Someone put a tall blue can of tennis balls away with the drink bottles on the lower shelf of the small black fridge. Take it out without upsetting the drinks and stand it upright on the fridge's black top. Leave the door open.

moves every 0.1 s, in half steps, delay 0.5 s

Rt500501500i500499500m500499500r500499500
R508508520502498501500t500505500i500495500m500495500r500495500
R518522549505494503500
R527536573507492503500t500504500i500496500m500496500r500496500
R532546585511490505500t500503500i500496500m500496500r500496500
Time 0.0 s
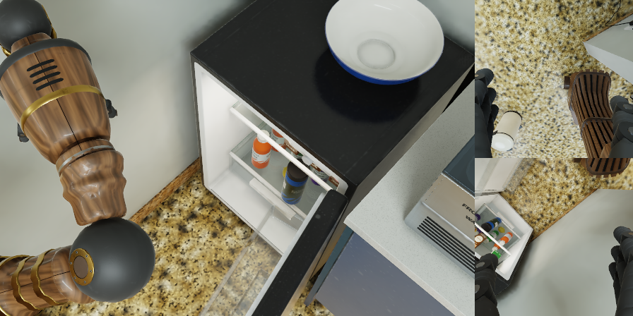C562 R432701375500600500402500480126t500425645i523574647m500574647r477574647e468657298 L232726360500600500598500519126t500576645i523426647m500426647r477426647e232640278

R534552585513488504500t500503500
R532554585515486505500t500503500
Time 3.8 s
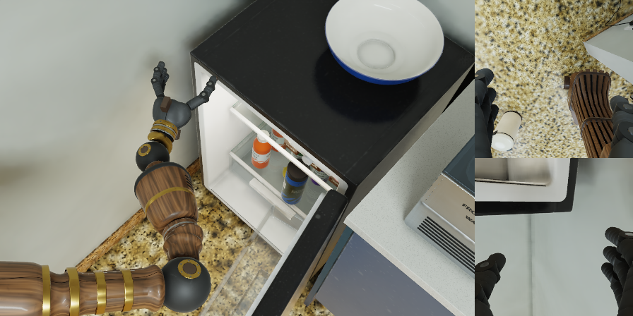C562 R476773446535499594407512535113t500434645i523565647m500565647r477565647e481749313 L232726360500600500598500519126t500576645i523426647m500426647r477426647e232640278

R528564478491532518500
R534564485490530515500
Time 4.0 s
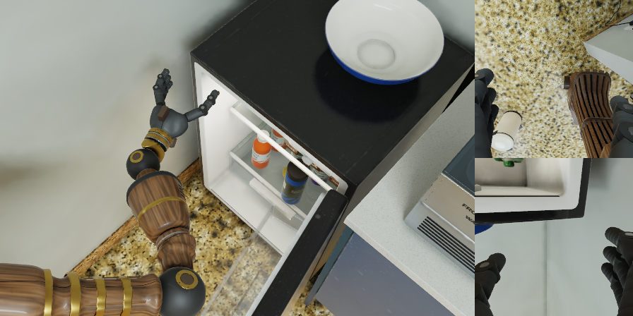C562 R478776442544499590410509544113t500434645i523565647m500565647r477565647e480753311 L232726360500600500598500519126t500576645i523426647m500426647r477426647e232640278

R537560491489530513500
R539548497490526511500
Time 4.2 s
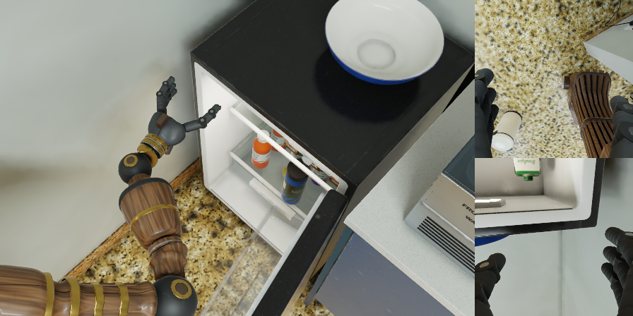C562 R479782438555503584416504555113t500434645i523565647m500565647r477565647e475761310 L232726360500600500598500519126t500576645i523426647m500426647r477426647e232640278

R532534498492520507500
R519516498496512505500
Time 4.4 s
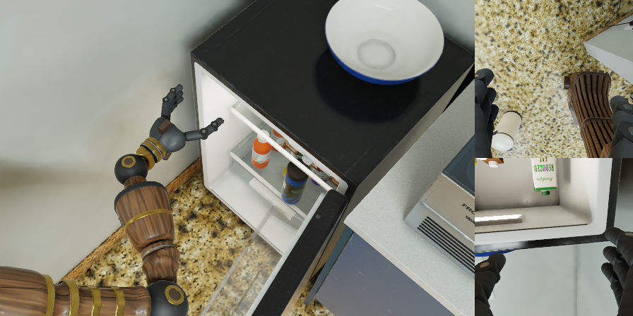C562 R483789435564509576423501564113t500434645i523565647m500565647r477565647e471768309 L232726360500600500598500519126t500576645i523426647m500426647r477426647e232640278

hold
R500498500500500500500
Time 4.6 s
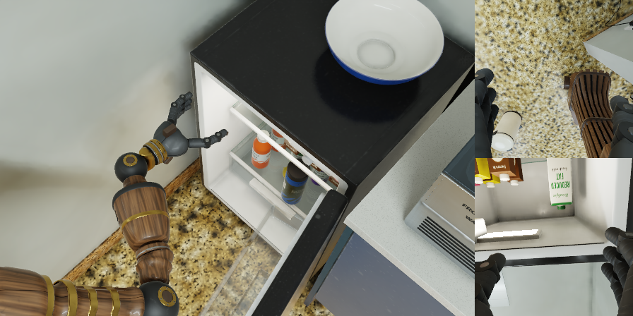C562 R488798433574517565434499575113t500434645i523565647m500565647r477565647e463776312 L232726360500600500598500519126t500576645i523426647m500426647r477426647e232640278

hold
hold
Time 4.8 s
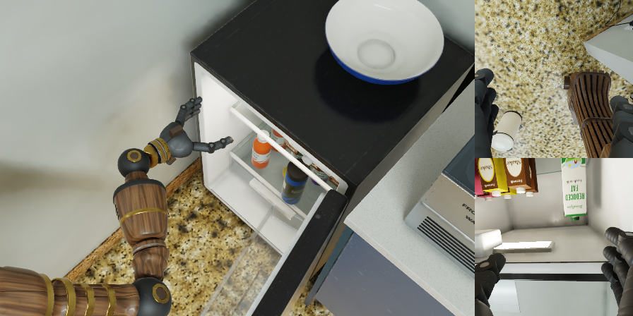C562 R491801433577521560438500579113t500434645i523565647m500565647r477565647e461778313 L232726360500600500598500519126t500576645i523426647m500426647r477426647e232640278

R500502500 L500502500
R500508500e500510500 L501510498e500510500
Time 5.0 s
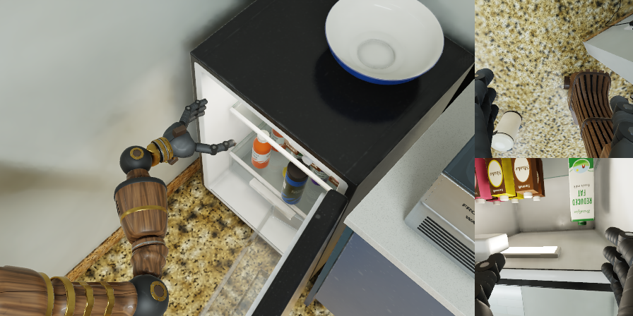C562 R492802433579523557441500581113t500434645i523565647m500565647r477565647e460779315 L232726360500600500598500519126t500576645i523426647m500426647r477426647e232640278

R500516500e503518499 L501518498e501520498
R500522500e503526499 L500522500e501526498
R500528500e501530498 L500526500e500530500
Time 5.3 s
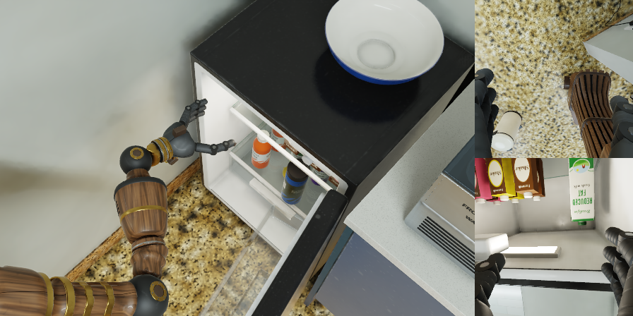C562 R492802433579522557441500581113t500434645i523565647m500565647r477565647e460779315 L232726360500600500598500519126t500576645i523426647m500426647r477426647e232640278

R500534500e500536500 L500534500e500536500
R500540500e500540500 L500540500e500540500
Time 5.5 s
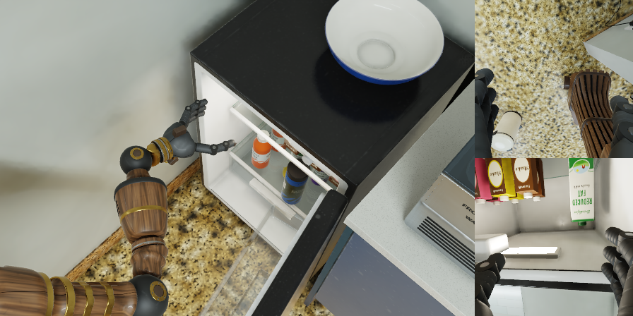C562 R492803433579522557441500581113t500434645i523565647m500565647r477565647e460779315 L232726360500600500598500519126t500576645i523426647m500426647r477426647e232640278

R500546500e498544499 L500546500e497544501
R500552500e494548499 L500552500e495546502
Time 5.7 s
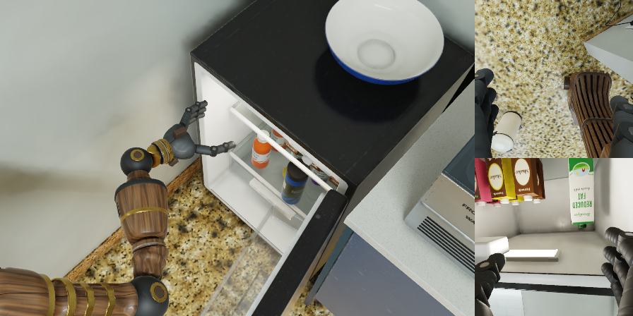C562 R492806433579522557441500581113t500434645i523565647m500565647r477565647e460783315 L232729360500600500598500519126t500576645i523426647m500426647r477426647e232644278

R501548498e496546498 L500548500e497544501
R501542498e500542500 L498544499e498542499
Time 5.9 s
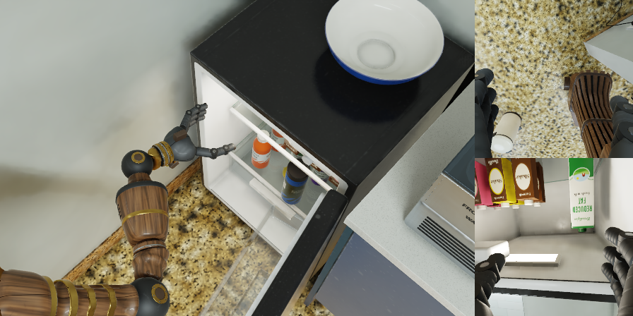C562 R492809433579522557441500581113t500434645i523565647m500565647r477565647e460784315 L232732360500600500598500519126t500576645i523426647m500426647r477426647e232646278

R500538500e500540500 L501540498e500542500
R500538500e500540500 L501538498e501540498
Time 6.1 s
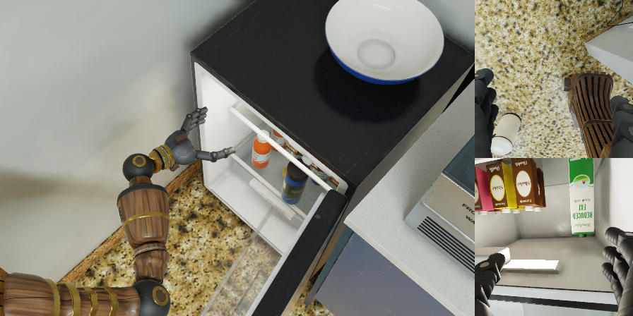C562 R492814433579522557441500581113t500434645i523565647m500565647r477565647e460789315 L232737360500600500598500519126t500576645i523426647m500426647r477426647e232650278

R500540500e500540500 L500538500e500540500
R500542500e500540500 L500540500e500540500
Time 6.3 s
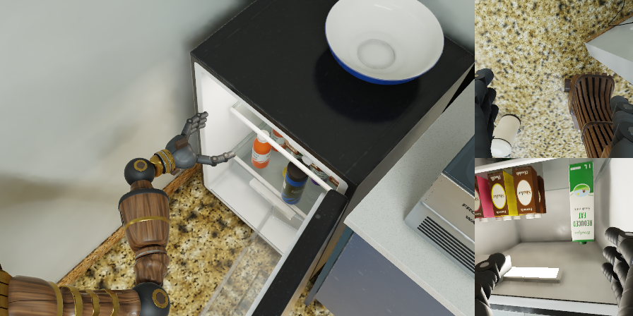C562 R492820433579522557441500581113t500434645i523565647m500565647r477565647e459794315 L232743360500600500598500519126t500576645i523426647m500426647r477426647e232655279

R500538500e500540500 L500540500e500540500
R500538500e500540500 L500540500e500540500
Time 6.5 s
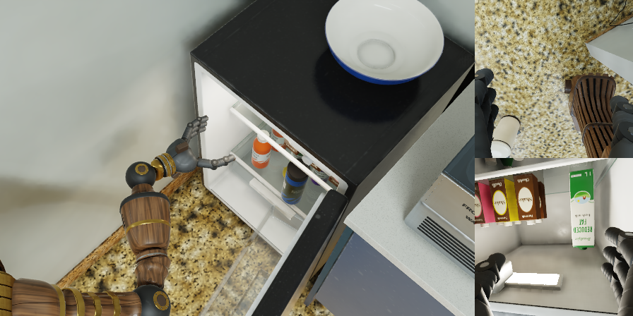C562 R492824433579522557441500581113t500434645i523565647m500565647r477565647e459799315 L232748360500600500598500519126t500576645i523426647m500426647r477426647e231660279

R500538500e500540500 L500538500e500540500
R501538498e501540498 L500538500e501540498
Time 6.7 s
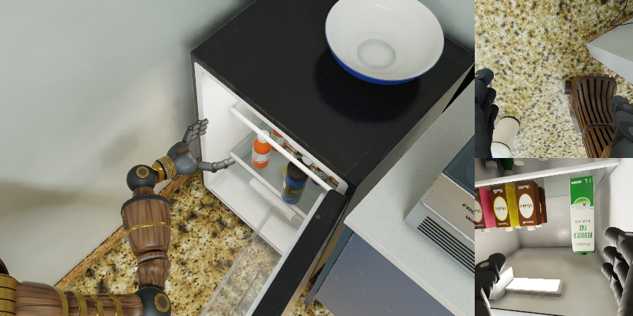C562 R492829433579522557441500581113t500434645i523565647m500565647r477565647e459803315 L232752360500600500598500519126t500576645i523426647m500426647r477426647e232664279

R501540498e501540498 L500540500e500542500
R500542500e500542500 L501540498e500542500
